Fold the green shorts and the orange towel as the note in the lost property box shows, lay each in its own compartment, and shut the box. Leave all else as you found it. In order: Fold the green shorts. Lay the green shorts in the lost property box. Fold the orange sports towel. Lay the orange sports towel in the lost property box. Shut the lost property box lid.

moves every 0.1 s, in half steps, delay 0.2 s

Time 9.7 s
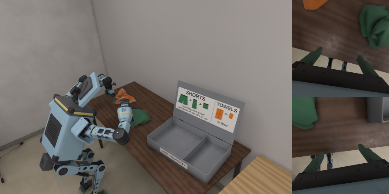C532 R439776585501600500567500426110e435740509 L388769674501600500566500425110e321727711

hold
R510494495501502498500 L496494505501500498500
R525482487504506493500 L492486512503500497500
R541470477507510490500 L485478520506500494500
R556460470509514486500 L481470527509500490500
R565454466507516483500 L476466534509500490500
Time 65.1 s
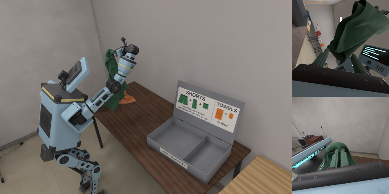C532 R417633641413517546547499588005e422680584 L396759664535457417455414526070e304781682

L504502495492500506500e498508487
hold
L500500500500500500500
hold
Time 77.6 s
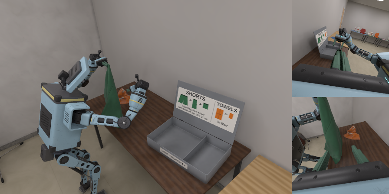C532 R451711619448549570580500560070e439735537 L399669667569516430429500430004e317722710

R507536492 L503444505503494503500
R507536492 L502446507503494503500
R506538494 L502446507505496504500
R506538494502500501500 L502446507505496504500
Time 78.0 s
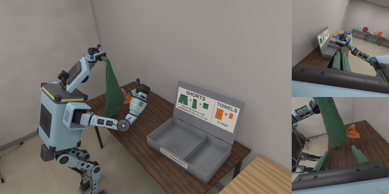C532 R452719617448548571580500560070e438740534 L400657669571521433431499428004e319709708

R507536492 L502444507505496504500
R507536492 L502444507503494503500
R506536494 L503446505503494503500
R506536494499498502500 L502448507504496506500
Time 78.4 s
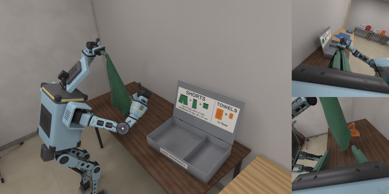C532 R454728616448547571580499559070e436744531 L400645670572526435433500426004e321696704

R506528494 L501456504503496503500
R504522495500500500500 L501468504502496501500
L501484503
L500494500500500500500
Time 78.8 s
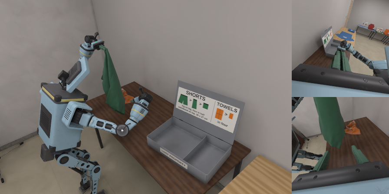C532 R455735614447547571580500560070e434747529 L401635671573530438435500424004e322685699

hold
R500500500
hold
hold
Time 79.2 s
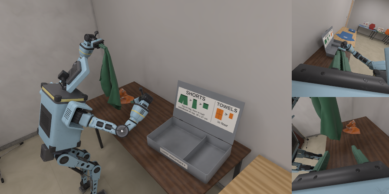C532 R455735614447547571580500560070e434747529 L401634671573531439435500424004e322684699

hold
hold
hold
hold
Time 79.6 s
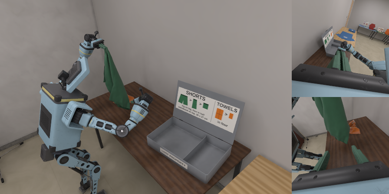C532 R455735614447547571580500560070e434747529 L401634671573531439436500424004e322684699

hold
hold
hold
hold
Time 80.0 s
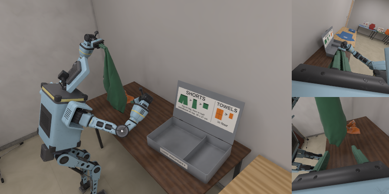C532 R455735614447547571580500560070e434747529 L401634671573531439436500424004e322684699

hold
hold
hold
hold
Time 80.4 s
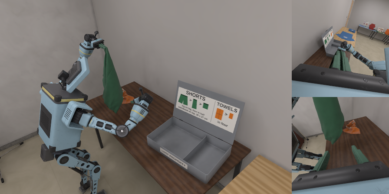C532 R455735614447547571580500560070e434747529 L401634671573531439436500424004e322684699

hold
hold
hold
hold
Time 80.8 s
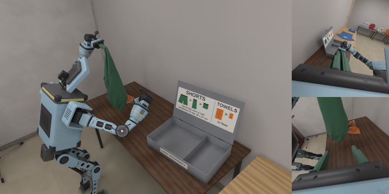C532 R455735614447547571580500560070e434747529 L401634671573531439436500424004e322684699

hold
hold
hold
hold
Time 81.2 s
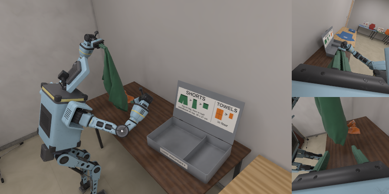C532 R455735614447547571580500560070e434747529 L401634671573531439436500424004e322684699

hold
hold
hold
hold
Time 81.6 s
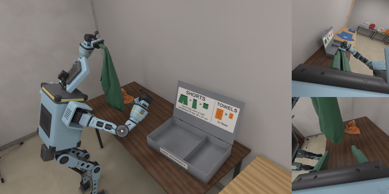C532 R455735614447547571580500560070e434747529 L401634671573531439436500424004e322684699

hold
hold
hold
hold
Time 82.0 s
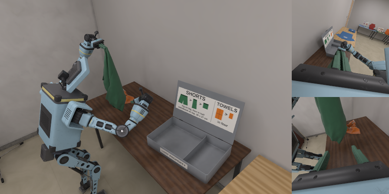C532 R455735614447547571580500560070e434747529 L401634671573531439436500424004e322684699

hold
hold
hold
hold
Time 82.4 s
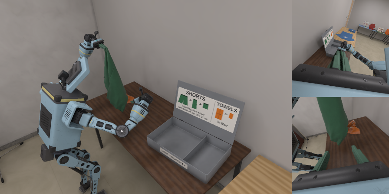C532 R455735614447547571580500560070e434747529 L401634671573531439436500424004e322684699

hold
hold
hold
hold
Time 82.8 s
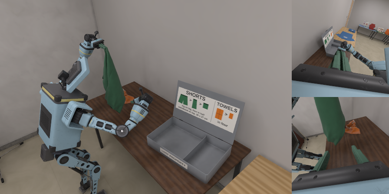C532 R455735614447547571580500560070e434747529 L401634671573531439436500424004e322684699

hold
hold
hold
hold
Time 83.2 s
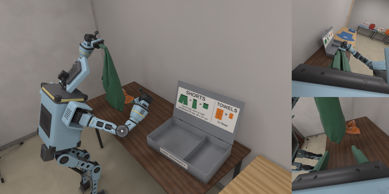C532 R455735614447547571580500560070e434747529 L401634671573531439436500424004e322684699

hold
hold
hold
hold
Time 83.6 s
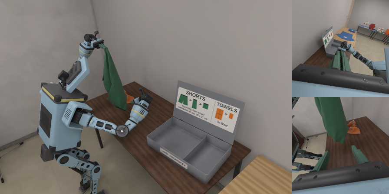C532 R455735614447547571580500560070e434747529 L401634671573531439436500424004e322684699

hold
hold
hold
hold
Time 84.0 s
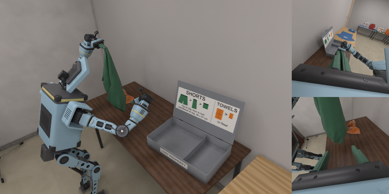C532 R455735614447547571580500560070e434747529 L401634671573531439436500424004e322684699

hold
hold
hold
hold
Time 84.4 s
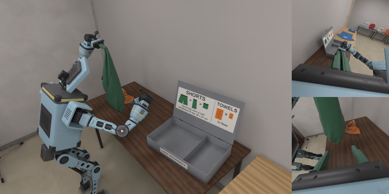C532 R455735614447547571580500560070e434747529 L401634671573531439436500424004e322684699

hold
hold
hold
hold
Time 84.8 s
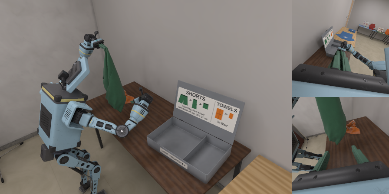C532 R455735614447547571580500560070e434747529 L401634671573531439436500424004e322684699

hold
hold
hold
hold
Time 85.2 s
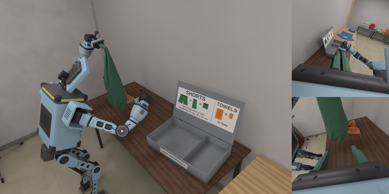C532 R455735614447547571580500560070e434747529 L401634671573531439436500424004e322684699

hold
hold
hold
hold
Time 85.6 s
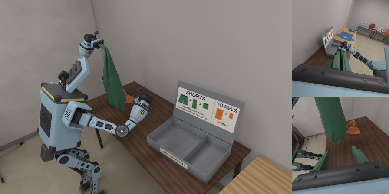C532 R455735614447547571580500560070e434747529 L401634671573531439436500424004e322684699

hold
hold
hold
hold
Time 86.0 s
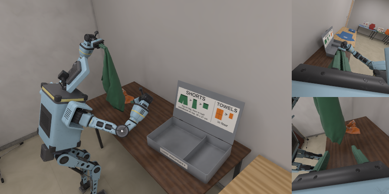C532 R455735614447547571580500560070e434747529 L401634671573531439436500424004e322684699

hold
hold
hold
hold
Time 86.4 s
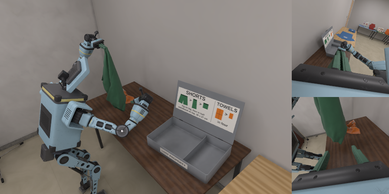C532 R455735614447547571580500560070e434747529 L401634671573531439436500424004e322684699

hold
hold
hold
hold
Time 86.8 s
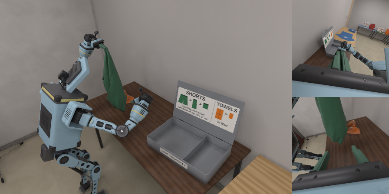C532 R455735614447547571580500560070e434747529 L401634671573531439436500424004e322684699

hold
hold
hold
hold
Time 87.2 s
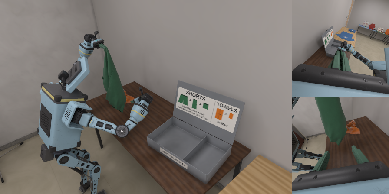C532 R455735614447547571580500560070e434747529 L401634671573531439436500424004e322684699

hold
hold
hold
hold
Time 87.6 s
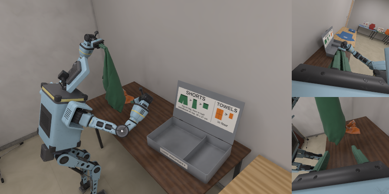C532 R455735614447547571580500560070e434747529 L401634671573531439436500424004e322684699

hold
hold
hold
hold
